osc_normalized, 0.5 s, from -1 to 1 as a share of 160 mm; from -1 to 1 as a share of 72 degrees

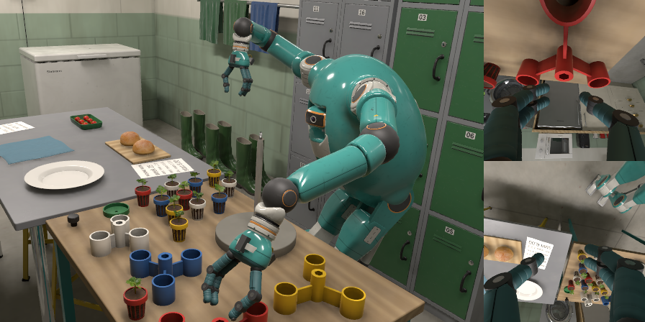R 383 -263 304, 13 11 -98, -63 77 0, 61, tips 0 -40 145, 12 38 146, -12 38 146. L 590 743 110, 53 35 -77, -54 84 1, 45, tips 0 32 145, 12 -30 146, -12 -30 146. Base. Camera 722 1464 675, -20 -92 -35, -98 20 3

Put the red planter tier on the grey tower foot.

[0.000, 0.000, 0.000, 0.000, 0.000, 0.000, 0.03, 0.000, 0.000, 0.000, 0.000, 0.000, 0.000, 0.000, 0.000, 0.000, 0.002, 0.001, -0.269, -0.003, -0.004, 0.000, 0.36, 0.000, 0.001, 0.006, 0.000, -0.003, 0.007, 0.000, -0.003, 0.007, 0.000, 0.000, 0.000]
